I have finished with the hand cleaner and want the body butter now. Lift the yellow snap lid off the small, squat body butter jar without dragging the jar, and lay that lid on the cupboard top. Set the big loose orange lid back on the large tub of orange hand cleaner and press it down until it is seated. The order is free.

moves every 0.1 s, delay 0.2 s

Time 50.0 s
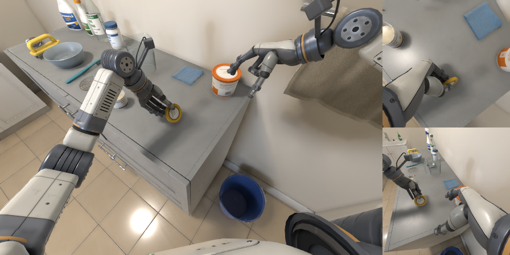C555 R537571338445582482470501595090t515494624i524599626m506599625r490540566l479539559e608547269 L484604344572567481546434440000t515462624i521447626m504449625r487450621l473451610e433584281

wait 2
L500501500
L500503500
L500504500
L500499500t499488496i500509496r500501500
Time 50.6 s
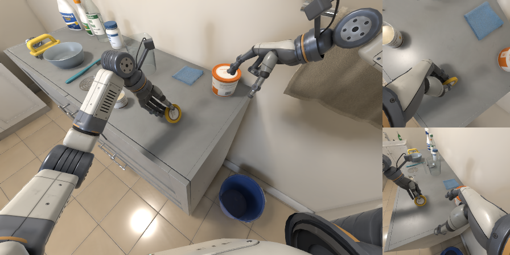C555 R537571338445582482470501595090t515494624i524599626m506599625r490540566l479539559e608547269 L484604344572567481546434440000t515462624i521447626m504449625r487450621l473451610e433584281

hold
hold
Lt499487496i499508497r501503499
hold
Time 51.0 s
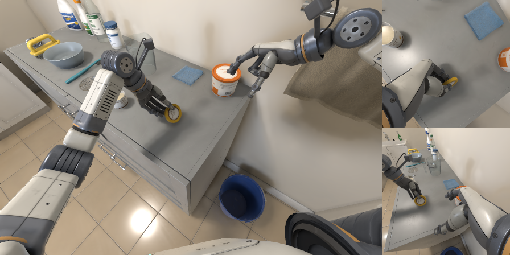C555 R537571338445582482470501595090t515494624i524599626m506599625r490540566l479539559e608547269 L483604344572567481546434440000t515463624i522447626m504449625r487449622l473451610e433584281

hold
Lt500494498i500505498r500501499
Lt500501500i500501500m500501500r500499500
Lt500502500i500498500m500498500r500497500l500498500
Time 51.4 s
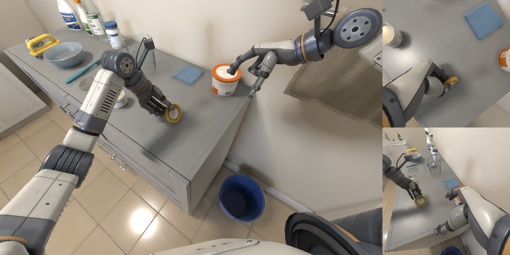C555 R537571338445582482470501595090t515494624i524599626m506599625r490540566l479539559e608547269 L484604344572567481546434440000t515463625i521447626m504448625r488449622l473451610e433584281

Lt500504500i500496500m500495500r500495500l500495500
Lt500509499i500485500m500488500r499488500l500487500
Lt500512499i500484499m500484500r500486500l500482500
Lt500508500i500489500l500486500
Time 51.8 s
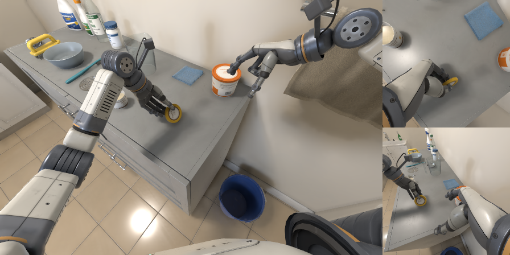C555 R537571338445582482470501595090t515494624i524599626m506599625r490540566l479539559e608547269 L484604344572567481546434440011t515468625i522441626m504443625r487443622l472445610e433584281

Lr500493500l501492500
Lr500496500l500495500
hold
L499501501
